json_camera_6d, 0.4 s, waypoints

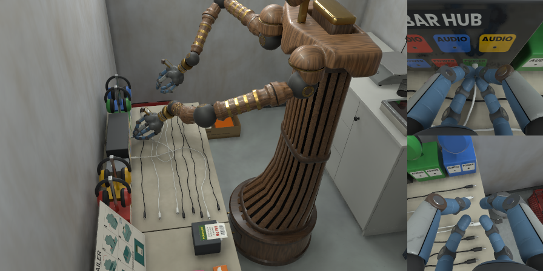R -266 -300 2274, -71 53 45, 51 -4 86, 31, tips 0 -25 179, 25 0 179, 0 26 179, -25 0 179. L -384 -4 2098, -80 53 28, -52 -85 13, 7, tips 0 13 179, 13 0 179, 0 -13 179, -13 0 179. Base. Camera 1381, 1 -77 -63
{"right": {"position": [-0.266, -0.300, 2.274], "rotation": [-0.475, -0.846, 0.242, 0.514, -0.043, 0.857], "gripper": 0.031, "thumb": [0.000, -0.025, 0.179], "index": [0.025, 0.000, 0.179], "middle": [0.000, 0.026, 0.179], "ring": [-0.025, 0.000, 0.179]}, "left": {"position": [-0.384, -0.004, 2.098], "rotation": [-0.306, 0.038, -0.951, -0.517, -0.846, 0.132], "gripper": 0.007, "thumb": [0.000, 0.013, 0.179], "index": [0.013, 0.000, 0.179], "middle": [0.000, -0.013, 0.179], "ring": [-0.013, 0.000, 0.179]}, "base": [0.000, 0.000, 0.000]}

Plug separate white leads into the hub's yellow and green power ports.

{"right": {"position": [-0.266, -0.300, 2.274], "rotation": [-0.475, -0.846, 0.242, 0.514, -0.043, 0.857], "gripper": 0.031, "thumb": [0.000, -0.025, 0.179], "index": [0.025, 0.000, 0.179], "middle": [0.000, 0.025, 0.179], "ring": [-0.025, 0.000, 0.179]}, "left": {"position": [-0.395, -0.004, 2.095], "rotation": [-0.300, 0.036, -0.953, -0.514, -0.848, 0.129], "gripper": 0.000, "thumb": [0.000, 0.012, 0.179], "index": [0.012, 0.000, 0.179], "middle": [-0.017, 0.015, 0.159], "ring": [0.015, -0.016, 0.159]}, "base": [0.000, 0.000, 0.000]}
